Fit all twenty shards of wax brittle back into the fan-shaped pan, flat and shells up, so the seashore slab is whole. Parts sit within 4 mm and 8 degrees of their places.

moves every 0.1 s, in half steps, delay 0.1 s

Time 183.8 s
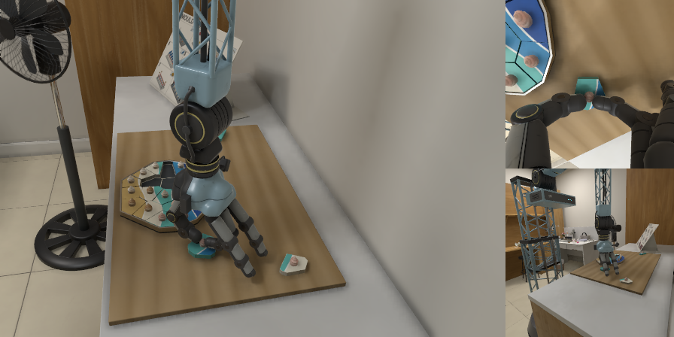C533 R486647407500600500590500457008t500483658i530615664m500514660r470617664e479463403

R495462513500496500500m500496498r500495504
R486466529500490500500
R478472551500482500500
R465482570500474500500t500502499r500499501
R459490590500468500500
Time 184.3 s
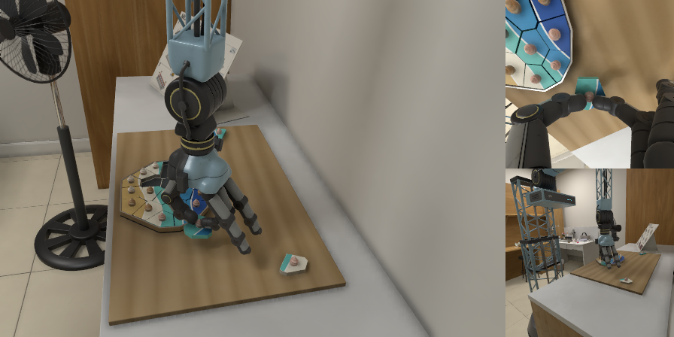C533 R482639414500600500594500465008t500483658i530611668m500514660r470612667e476455408

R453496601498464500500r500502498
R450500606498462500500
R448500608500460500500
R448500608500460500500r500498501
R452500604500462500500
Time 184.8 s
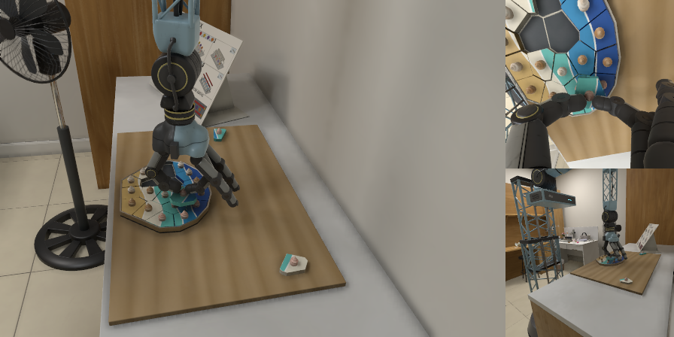C533 R470638440500600500600500497005t500483658i530611668m500512660r470613666e465454432

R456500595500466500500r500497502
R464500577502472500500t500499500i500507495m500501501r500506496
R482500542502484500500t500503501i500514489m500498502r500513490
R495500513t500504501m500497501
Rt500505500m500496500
